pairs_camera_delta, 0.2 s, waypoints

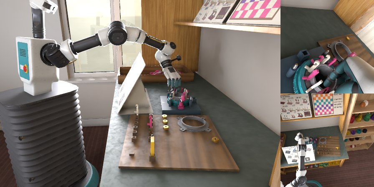R 198 -16 1166, 5 95 31, 42 26 -87, 9, tips 15 29 124, 15 64 126, 7 42 69, -10 41 63, -21 40 55. Base. Camera 477, -2 -94 -34

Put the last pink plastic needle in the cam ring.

position x=+0 y=+0 z=+0 grip=-1 thumb thumb_x=+0 thumb_y=+0 thumb_z=+0 index index_x=+0 index_y=-1 index_z=+0 middle middle_x=+0 middle_y=+0 middle_z=+4 ring ring_x=+0 ring_y=-1 ring_z=+2 little little_x=+1 little_y=-2 little_z=+2 | base forward=+0 left=+0 turn_left=+0.0
